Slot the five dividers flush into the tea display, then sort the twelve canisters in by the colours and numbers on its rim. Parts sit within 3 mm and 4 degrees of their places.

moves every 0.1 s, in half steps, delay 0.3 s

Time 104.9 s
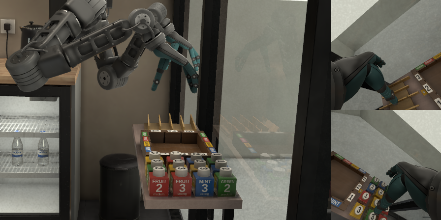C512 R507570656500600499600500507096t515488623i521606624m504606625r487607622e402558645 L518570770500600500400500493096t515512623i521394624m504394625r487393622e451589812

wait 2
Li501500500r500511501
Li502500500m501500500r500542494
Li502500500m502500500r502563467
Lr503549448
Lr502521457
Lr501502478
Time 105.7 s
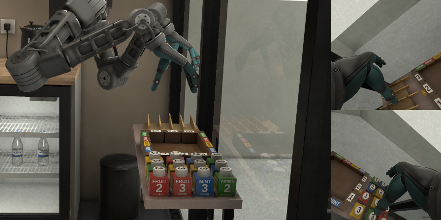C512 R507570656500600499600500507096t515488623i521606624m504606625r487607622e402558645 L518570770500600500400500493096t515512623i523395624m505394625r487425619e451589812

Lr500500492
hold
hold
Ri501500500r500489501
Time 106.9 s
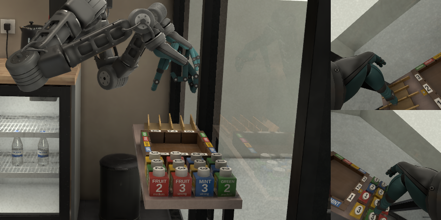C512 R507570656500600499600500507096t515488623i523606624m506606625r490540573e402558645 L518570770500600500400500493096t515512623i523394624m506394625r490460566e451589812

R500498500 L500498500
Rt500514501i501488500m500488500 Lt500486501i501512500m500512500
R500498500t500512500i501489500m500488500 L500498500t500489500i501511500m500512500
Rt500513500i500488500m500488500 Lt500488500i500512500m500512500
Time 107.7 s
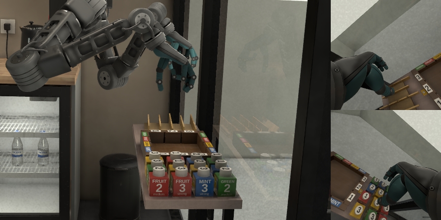C512 R507569656500600499600500507056t515511624i524580625m506584625r490540566e402558645 L518570770500600500400500493057t515490624i524420625m506416625r490460566e451589812

Re497494502 Lt500491500i500505500m500505500e491496501
R500502500t500503500i500497500e493488505 L500502500t500497500i500503500m500506500e488490504
Rt500508499i500495500m500495499r500500498e491484509 Lt500496500e487488509
Rt500501500i500501500m501500500r500499500e491482509 Lt500497499i500503499m500502499e484484511
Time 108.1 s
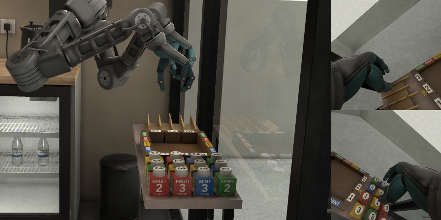C512 R507569656500600499600500507045t515516625i524576625m506576625r490540566e402558645 L518570770500600500400500493029t515477625i524434626m507431626r490460566e451589812

Ri500502500m500501500r500500501e490478510 Lt501490497i499505498m500504498r500499498e482480513
Rr500500501e488474511 Lt500497500i500501500m500502500r500499500e480478514
Rt500498500m500501500e488472511 Lt500495499i500502500m500504499r500500498e479474515
Re489470512 Lt500492498i499504499m499505499r500500497e475472517
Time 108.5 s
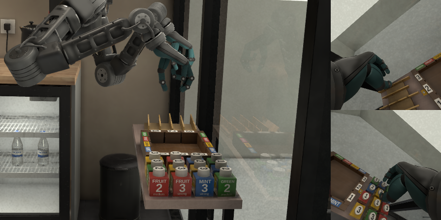C512 R507570656500600499600500507036t515522624i524573625m506573625r490540565e400555646 L518570770500600500400500493022t515472624i524436625m507435625r490460566e448586813

Re488466514 Lt499503501i500498501m500498501r500500501e475468517
R500500500e489464512 Le474466518
Re489464512 Le477464519
R502500499e491464511 Le477464519
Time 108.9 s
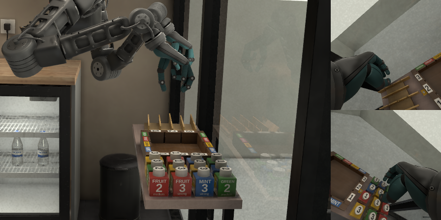C512 R507570656499600499600501507042t515518624i524575625m506576625r490540566e398549648 L518570770500600500400500493007t516463622i523441624m506441624r490460563e444581816

Re491464511 Le478464518
Re491464511 Le479464515
Re494466512 Le479462515
Re494464512 Le481462515
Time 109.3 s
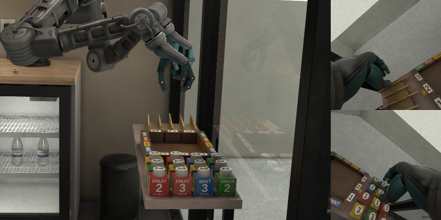C512 R507570656499600499600501507042t515518624i524575625m506576625r490540566e396541651 L518570770500600500400500493019t514470624i524436626m506436625r490459566e439573820

Re495464511 Le481462515
Re495464511 Le483460514
R502498499e497464509 Le485460513
Re497468509 Le486464512
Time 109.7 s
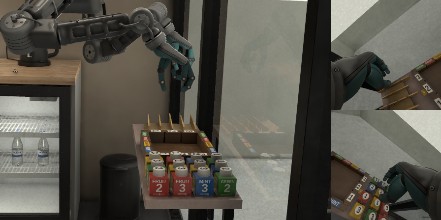C512 R507570656499600499600501507042t515518624i524575625m506576625r490540566e394533653 L518570770500600500400500493019t514470624i524436626m506436625r490459566e434565823

Re497474507 L500498500e490470510
Re497480507 Le492476506
R500498500e499484506 Le493480505
R500498500e498486504
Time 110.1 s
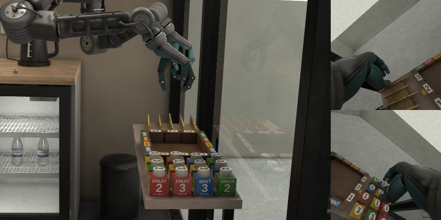C512 R507570656499600499600501508042t515518624i524575625m506576625r490540566e394525655 L518570770500600500400500493019t514470624i524436626m506436625r490459566e431556826

Re498488501
hold
hold
hold
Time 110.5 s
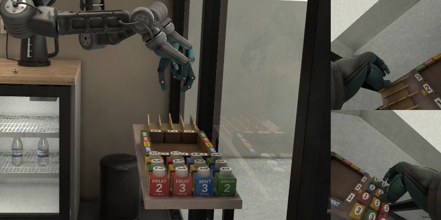C512 R507570656499600499600501508042t515518624i524575625m506576625r490540566e394521656 L518570770500600500400500493019t514470624i524436626m506436625r490459566e430551827

hold
R500498500 B500496500
B500486500
B500473500
B500460500
B500450500
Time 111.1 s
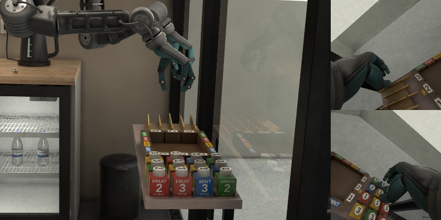C512 R507570656499600499600501508042t515518624i524575625m506576625r490540566e394521656 L518570770500600500400500493019t514470624i524436626m506436625r490459566e429551827

B500443500
B501439500
L500500500 B501438500
B500441500
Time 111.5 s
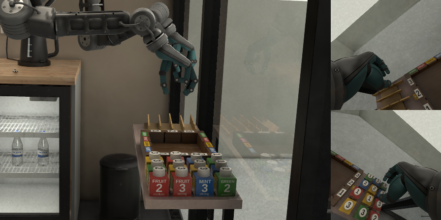C512 R509570640499600499600501508042t515518624i524575625m506576625r490540566e395521640 L519570754500600499400500493019t514470624i524436626m506436625r490459566e431551811

B500447500
B500455500
B500466500
B500479500
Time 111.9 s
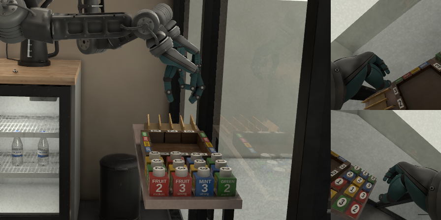C512 R511569612499600499600501508042t515518624i524575625m506576625r490540566e397521613 L522570727500600499400500493019t514470624i524436626m506436625r490459566e433551785

B500492500
hold
hold
hold
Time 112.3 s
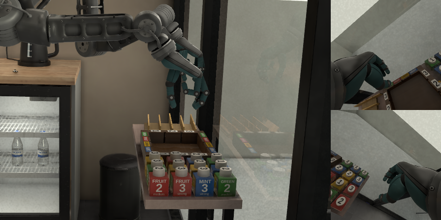C512 R512569596499600499600501508042t515518624i524575625m506576625r490540566e399521597 L523570711500600499400500493019t514470624i524436626m506436625r490459566e434551769

hold
hold
hold
R504510512500498500500 L498508514e503500525
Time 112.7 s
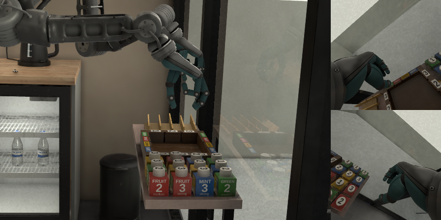C512 R512569597499600499600501508042t515518624i524575625m506576625r490540566e399521597 L523570711500600500400500493019t514470624i524436626m506436625r490459566e434551769

R505522528500496500500 L496518532e495498542
R511538551500494500500 L494532558500502500500e478496556
R514550566500492500500 L488544574
R518558578500490500500 L487550587500502500500
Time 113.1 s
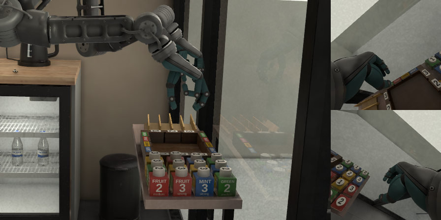C512 R513571599499600499600501509042t515518624i524575625m506576625r490540566e399521598 L523571713500600500400500493019t514470624i524436626m506436625r490459566e434551771

R517560581500490500500 L487552590
R517560581500490500500 L488552588500502500500
R518560578500490500500 L488552588
R517554573502492499500 L487552590500502500500e469468571
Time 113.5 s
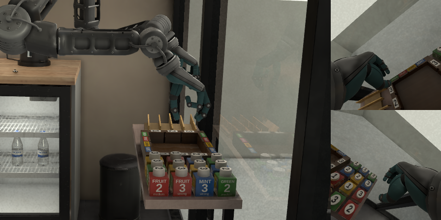C512 R516582614499600499599501515042t515518624i524575625m506576625r490540566e402526601 L520581730500600499400500494019t514470624i524436626m506436625r490459566e427549785

R514548566502492499500 L486552588e472466568
R510538549500494500500 L487552587500502500500
R507524531500496500500 L489552588500502500500
R503512515 L489552588
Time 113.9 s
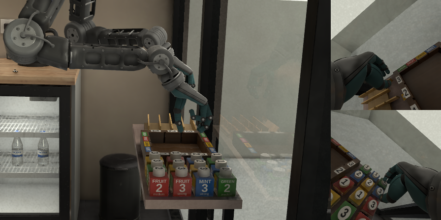C512 R519593628499600499598501521042t515518624i524575625m506576625r490540566e408534608 L518591747500600499400500495019t514470624i524436626m506436625r490459566e419543800

R501504504 L487552587500502500500
L488552584
L490554583502502499500
L489552568
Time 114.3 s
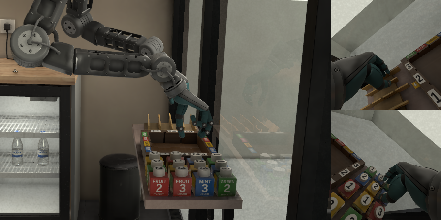C512 R521600636499600499597501525042t515518624i524575625m506576625r490540566e411538611 L515604768500600499400500497019t514470624i524436626m506436625r490459566e414536812

L493544549500502500500
L497538531
L498532518
L497520507
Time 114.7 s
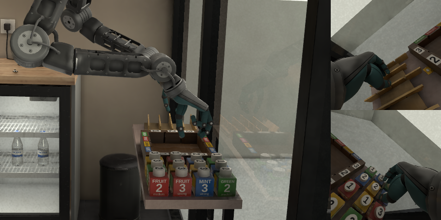C512 R521600636499600499597501525042t515518624i524575625m506576625r490540566e411538612 L512616785500600499400500498019t514470624i524436626m506436625r490459566e412530819

hold
hold
hold
hold
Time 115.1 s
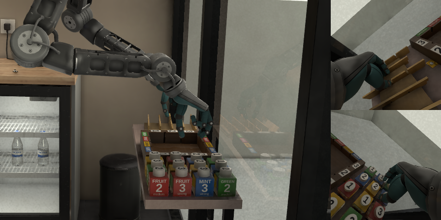C512 R521599636499600499597501525042t515518624i524575625m506576625r490540566e411538612 L512621788500600499400500499019t514470624i524436626m506436625r490459566e413530819

L500516500
L501532502
L500540500501498502500
L500538500t501494500i500506500m500505500
L500524500
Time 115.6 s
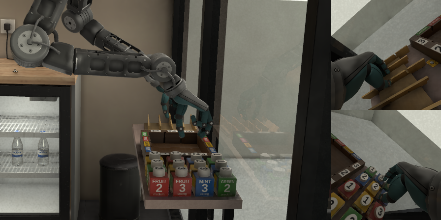C512 R521600636499600499597501525042t515518624i524575625m506576625r490540566e411538612 L512623788500600499400500499019t514470624i524436626m506436625r490459566e413531818

L498510501t500494500i500507500m500506500
Lt500495500i500507500m500506500e503496505
L500500500t500495500i500507500m500506500
Lt500495500m500506500
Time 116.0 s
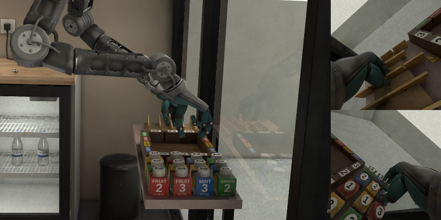C512 R521599636499600499597501525042t515518624i524575625m506576625r490540566e411538612 L512630788499600500400499498009t515465624i524441626m507441626r490459566e415534815

Lt500497499i499504498m500501499
Lt501492497i499505498m499502498r500500498
Lt501488495i498506497m499504497r500500497
L500498500t501488495i498507497r500500497
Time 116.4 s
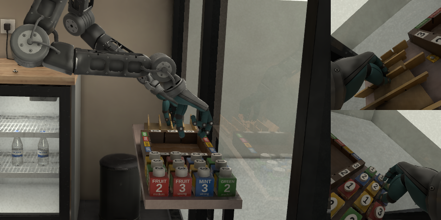C512 R521599636499600499597501525042t515518624i524575625m506576625r490540566e411537612 L512630788499600500400499498001t515463625i524447627m507446626r490459566e415534815

L500486500t501489496r500500497
L500472500r500500497
L502454499r500500497
L500442493
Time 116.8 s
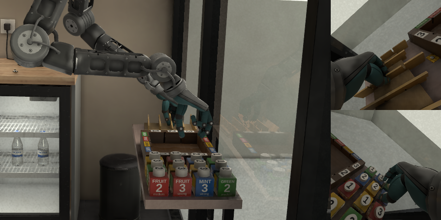C512 R521599636499600499597501525042t515518624i524575625m506576625r490540566e411537612 L512630788499600500400499498000t515461624i524447626m506446625r490459563e415534815

L505438472r500499497
L508444445499500498500
L512464419
L510482403497498500500r500499498
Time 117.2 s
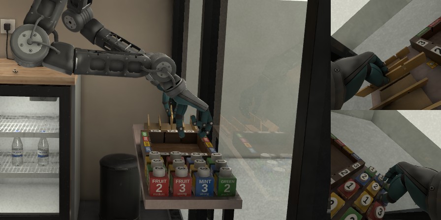C512 R521600636499600499597501525042t515518624i524575625m506576625r490540566e411537612 L512619787499600500400499498000t515461624i524447626m506446625r490459560e413530819

L513492396
L516498396496498498500
L516500396e516540428
L513502396499498498500e517536427
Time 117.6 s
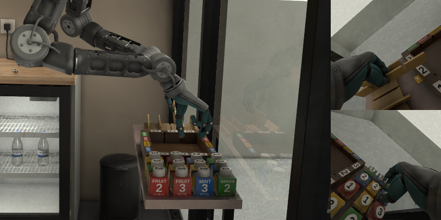C512 R521600636499600499597501525042t515518624i524575625m506576625r490540566e411537612 L514612772500600499400500497000t515461624i524447626m506446625r490458557e413535812

L513500396499496498500e520532423
L514500395496496498500
L514500395
L514500398497498500500e534518437
